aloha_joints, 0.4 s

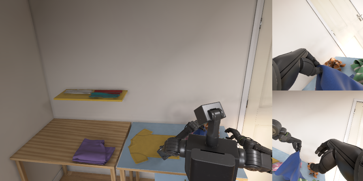R joints 34 72 -46 144 -1 -32 94, 456 -120 1035, 51 60 -61, 70 12 70, 31, tips 13 18 104, 18 61 105, 3 61 106, -11 61 102, -23 63 92. L joints 38 22 -36 113 11 -63 39, 604 54 988, 52 -26 -82, -81 15 -56, 0, tips 12 -31 106, 16 -42 105, 5 -42 107, -10 -38 103, -23 -40 92. Torso joints 675. Base. Camera -947 55 1906, 87 33 -36, 34 -94 -5
[0.668, 0.385, -0.623, 1.970, 0.187, -1.107, 0.684, 0.00, 0.012, -0.031, 0.106, 0.016, -0.042, 0.105, 0.005, -0.042, 0.107, -0.010, -0.038, 0.103, -0.023, -0.040, 0.092, 0.594, 1.262, -0.806, 2.506, -0.022, -0.561, 1.648, 0.38, 0.013, 0.018, 0.104, 0.018, 0.061, 0.105, 0.003, 0.061, 0.106, -0.011, 0.061, 0.102, -0.023, 0.063, 0.092, 0.675, 0.000, 0.000, 0.000]

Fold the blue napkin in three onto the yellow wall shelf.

[0.666, 0.439, -0.590, 2.146, 0.215, -1.208, 0.680, 0.01, 0.014, -0.052, 0.098, 0.016, -0.032, 0.101, 0.004, -0.034, 0.103, -0.010, -0.039, 0.102, -0.023, -0.040, 0.092, 0.595, 1.262, -0.806, 2.506, -0.021, -0.562, 1.648, 0.39, 0.013, 0.018, 0.104, 0.018, 0.062, 0.105, 0.003, 0.061, 0.106, -0.011, 0.061, 0.102, -0.023, 0.064, 0.092, 0.675, 0.000, 0.000, 0.000]
